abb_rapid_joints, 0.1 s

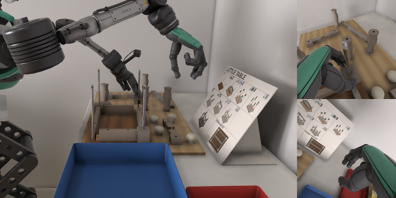R joints 114 78 -88 98 72 -78 40, 544 -435 306, 2 0 -100, 94 -33 2, 31, tips 15 24 124, 24 70 125, 6 70 126, -10 40 66, -21 39 59. L joints 102 12 -108 88 52 -90 156, 599 13 129, 45 -20 -87, -41 -91 0, 37, tips 18 -17 125, 20 -70 126, 4 -69 125, -10 -40 66, -21 -39 60. Torso joints 232. Base. Camera 81 -1121 459, 43 86 -27, 90 -44 4
T_ROB_R: MoveAbsJ [114.3,78.0,-87.6,98.5,72.0,-77.7,39.6], vmax, fine, tool0;
T_ROB_R: g_MoveTo 30.7;
T_ROB_R: Set_thumb [15.1,24.0,124.0];
T_ROB_R: Set_index [23.6,69.8,125.2];
T_ROB_R: Set_middle [5.8,69.7,125.5];
T_ROB_R: Set_ring [-9.7,40.2,65.6];
T_ROB_R: Set_little [-21.2,39.1,59.1];
T_ROB_L: MoveAbsJ [102.2,12.4,-107.5,87.5,51.7,-90.1,156.1], vmax, fine, tool0;
T_ROB_L: g_MoveTo 37.1;
T_ROB_L: Set_thumb [17.6,-17.4,125.5];
T_ROB_L: Set_index [20.4,-70.3,126.2];
T_ROB_L: Set_middle [3.7,-68.7,125.5];
T_ROB_L: Set_ring [-9.7,-39.9,66.2];
T_ROB_L: Set_little [-21.2,-39.2,59.9];
Set_torso [232.0];
Set_base [0.0,0.0,0.0];

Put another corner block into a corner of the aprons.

T_ROB_R: g_MoveTo 30.8;
T_ROB_R: Set_thumb [15.1,24.0,123.9];
T_ROB_R: Set_middle [5.7,69.7,125.5];
T_ROB_R: Set_ring [-9.7,40.3,65.5];
T_ROB_R: Set_little [-21.0,39.1,59.0];
T_ROB_L: MoveAbsJ [102.2,12.4,-107.7,87.6,51.3,-90.0,156.2], vmax, fine, tool0;
T_ROB_L: g_MoveTo 22.2;
T_ROB_L: Set_thumb [17.0,-30.9,123.5];
T_ROB_L: Set_index [20.3,-65.7,125.3];
T_ROB_L: Set_middle [4.9,-60.2,122.3];
T_ROB_L: Set_ring [-9.8,-40.0,65.4];
T_ROB_L: Set_little [-20.5,-39.2,60.0];
Set_base [0.1,0.0,0.0];
